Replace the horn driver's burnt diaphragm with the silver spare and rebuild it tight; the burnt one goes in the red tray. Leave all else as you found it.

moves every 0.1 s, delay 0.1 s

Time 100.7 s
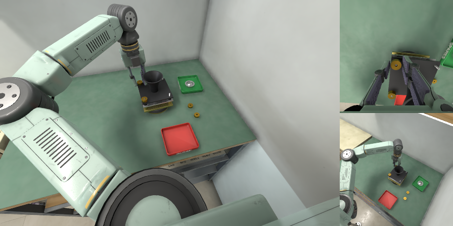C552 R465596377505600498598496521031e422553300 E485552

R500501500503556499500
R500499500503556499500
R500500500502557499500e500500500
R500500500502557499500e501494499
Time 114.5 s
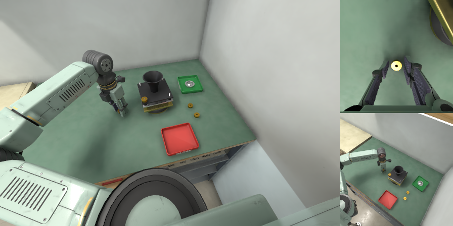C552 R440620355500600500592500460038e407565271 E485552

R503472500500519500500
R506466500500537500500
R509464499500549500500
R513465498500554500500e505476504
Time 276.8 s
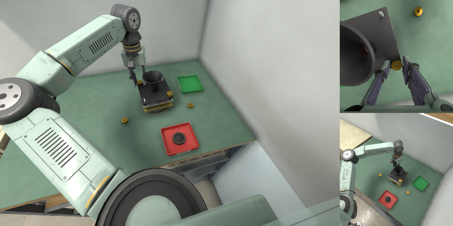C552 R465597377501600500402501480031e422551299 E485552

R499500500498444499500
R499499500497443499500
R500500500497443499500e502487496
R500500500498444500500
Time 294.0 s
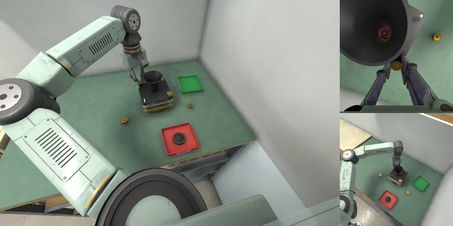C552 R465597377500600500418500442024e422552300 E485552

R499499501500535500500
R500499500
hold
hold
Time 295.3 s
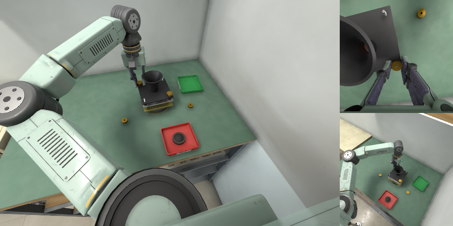C552 R465597377500600499400500500024e421555300 E485552

hold
hold
R500498501500501500510
R500498501500501500509
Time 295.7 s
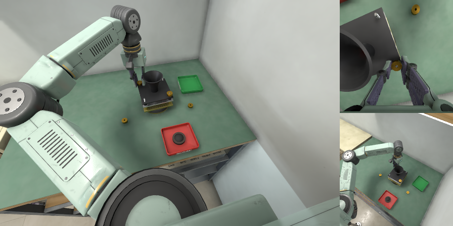C552 R465597377500600500400500505024e421555300 E485552

hold
hold
hold
hold
R500498500500500499500
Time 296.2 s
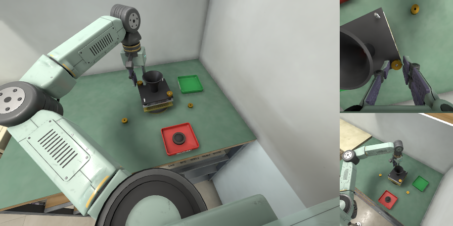C552 R465597377500600500400500505033e422554300 E485552

R500494500499500497500
R499488500498500496500
R498482501498500496500e503489501
R499471501498494497505e506478500
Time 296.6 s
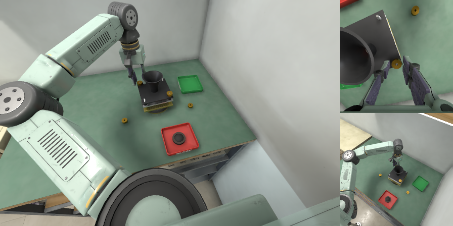C552 R465594377504600498400504505033e422554300 E485552

R501459500498484500500
R509453498499475501500
R522457495499471502500
R534470492499469502500
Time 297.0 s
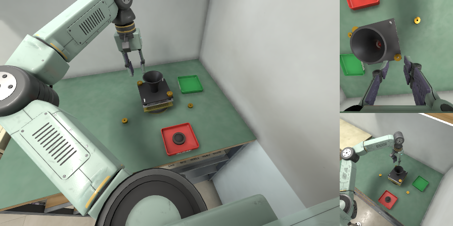C552 R467577377506600498402505480038e427541301 E485552

R544487490499469502500
R550500488499468501500
R550507488499469501500
R551509488499469501500e515491511
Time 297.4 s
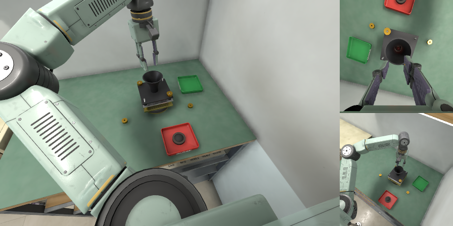C552 R485572372504600498421502439038e433533303 E485552

R550510488499469501500e516497515
R551511488499468501500e516504519
R551512488500468501500e518505521
R548517489500468501500e518509522
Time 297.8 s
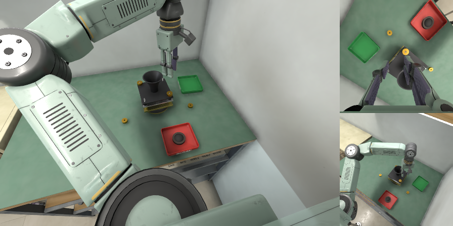C552 R503576368502600498449500414038e438533308 E485552

R543526490500468501500e516512521
R534536492500468500500e513513517
R522543495500469500500e506521515
R512546497500470500500e501524512
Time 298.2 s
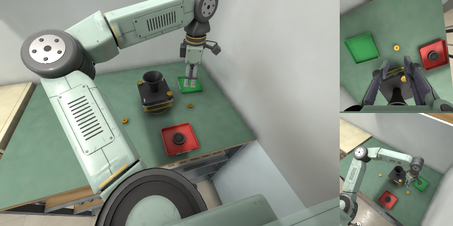C552 R521586364501600499493499400038e445537316 E485552

R505547499500471500500e498520508
R501540500501478501500
R500527500501489500500
R500517500
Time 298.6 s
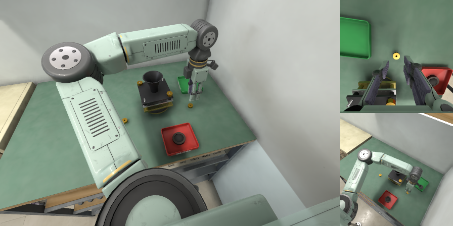C552 R525605363500600500531500405038e445544320 E485552

R499511500
R500506500
hold
R500500500
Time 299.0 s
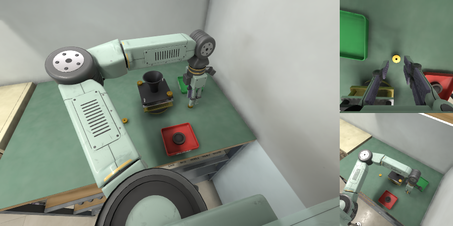C552 R525610363500600500534500406038e445547321 E485552

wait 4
R500501500
hold
hold
hold
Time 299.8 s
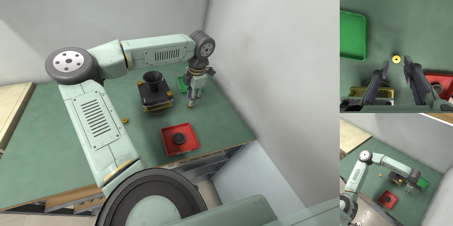C552 R525611363500600500534500406038e444547321 E485552

R500513500
R500525500
R500527500
R500518501500500500477
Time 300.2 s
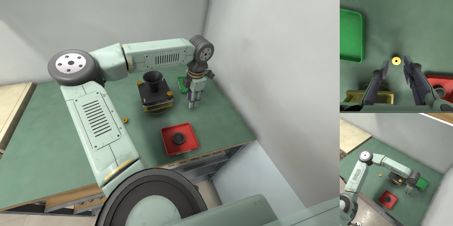C552 R525617363500600500534500406038e444550322 E485552

R500510500
R500505500
hold
hold
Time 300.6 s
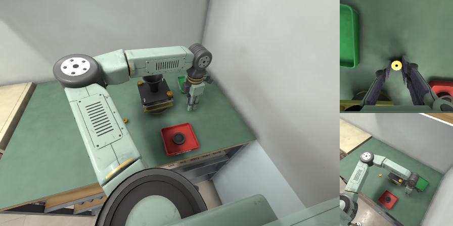C552 R525621363500600500534500406025e444552322 E485552

R500496500
R500492500
R500485500
R500479500500497500500
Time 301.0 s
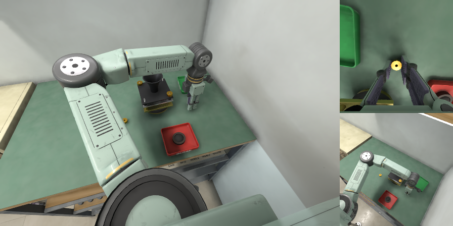C552 R525620363500600500534500406024e444551322 E485552

R498471501500481501500
R495463504500462500500
R491461506500450500500e499485493
R487463508500446500500e497489493
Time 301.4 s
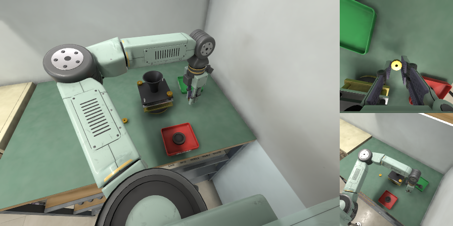C552 R523606364500600500564500424024e444542319 E485552

R483466511499443500500e496495495
R480466514500442500500e497490493
R478469515500443500500e497487491
R476471516500444501500e497491493
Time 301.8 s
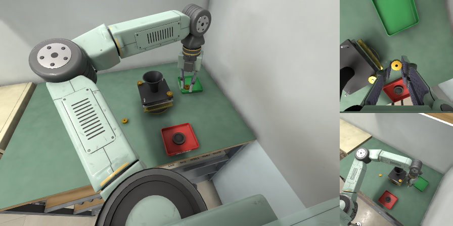C552 R516591369500600500600500494024e443538316 E485552

R475472516500443500500e498489492
R475473517500443500500e500486492
R474472517500442500500e501488494
R475473516500444500500e502489495
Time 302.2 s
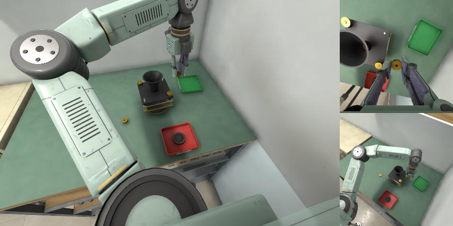C552 R506580376500600500573500569024e442534313 E485552

R473474518500443501500e504487495
R473478517500443501500e504493499
R477491516500445500500e501498500
R481507513500453500500e498500498
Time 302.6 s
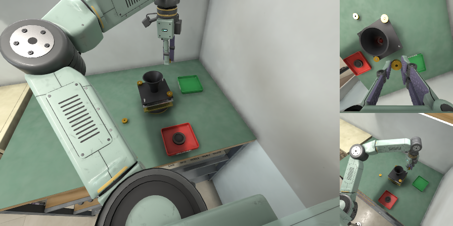C552 R495570383500600500499500600024e443531312 E485552

R489515507500471501500e497501498
R496516502
R500513500
R500509500500500500500
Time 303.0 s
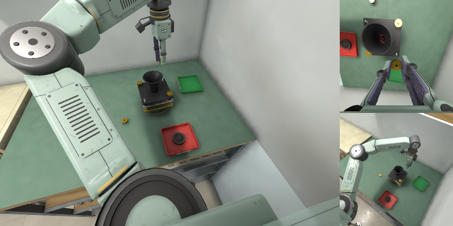C552 R491575385500600500465500594024e442532312 E485552

R501504500
hold
R500500500
hold
